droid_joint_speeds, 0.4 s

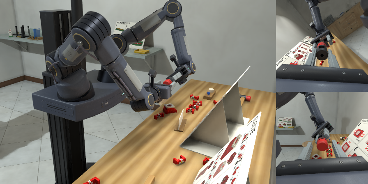R joints 17 55 15 110 72 62 -164, 421 28 211, 0 100 1, 100 0 8, 57. L joints 22 48 3 107 62 78 162, 421 79 210, 0 -100 0, -74 1 -67, 31. Torso joints 540. Base. Camera 812 -949 575, -44 82 -36, 88 48 1

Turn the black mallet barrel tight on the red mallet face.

[0.00, 0.00, 0.00, 0.00, 0.00, 0.00, 0.00, 0.77, 0.00, 0.00, 0.00, 0.00, 0.00, 0.00, 0.00, 1.00, 0.000, 0.000, 0.000, 0.000]
